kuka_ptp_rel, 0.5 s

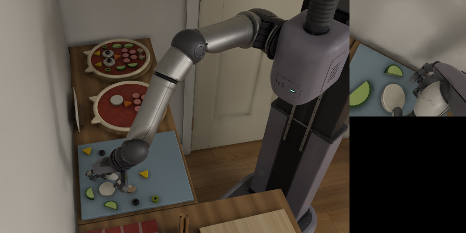R joints 107 6 15 63 108 48 -70, 633 -210 38, 0 0 -100, 50 -87 0, 32, tips 13 8 92, 13 70 92, 5 37 62, -8 34 55. Torso joints 824. Base. Camera 929 390 987, -48 -50 -72, -73 68 1

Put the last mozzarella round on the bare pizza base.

PTP_REL {A1 -1.79, A2 -0.16, A3 -0.25, A4 -1.09, A5 -0.50, A6 -0.68, A7 0.65}
GRIP(32.7)
